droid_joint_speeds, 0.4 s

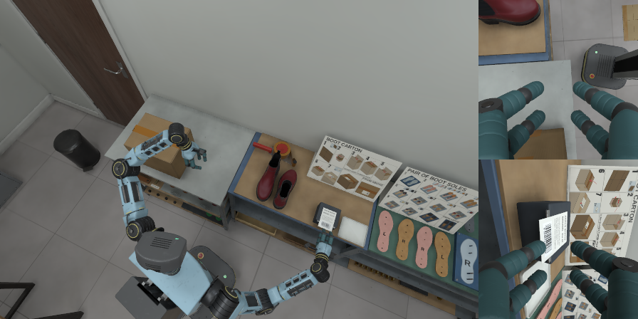R joints 17 27 25 87 58 -62 -42, 617 -459 138, 88 21 -43, 41 11 90, 25, tips 19 -21 131, 19 21 131, -19 21 131, -19 -21 131. L joints 121 57 -88 90 122 -101 52, 464 233 386, 6 -34 -94, -99 -16 0, 30, tips 19 23 131, 19 -23 131, -19 -23 131, -19 23 131. Torso joints 721. Base. Camera 159 -251 1482, 35 28 -89, 61 -79 0

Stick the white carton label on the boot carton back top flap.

[-0.03, -0.04, 0.03, -0.02, 0.06, 0.07, -0.09, 0.77, 0.000, 0.000, 0.000, 0.000, 0.000, 0.000, 0.000, 0.000, 0.000, 0.000, 0.000, 0.000, 0.00, 0.00, 0.00, 0.00, 0.00, 0.00, 0.00, 0.73, 0.000, 0.000, 0.000, 0.000, 0.000, 0.000, 0.000, 0.000, 0.000, 0.000, 0.000, 0.000, 0.000, 0.000, 0.000, 0.000]
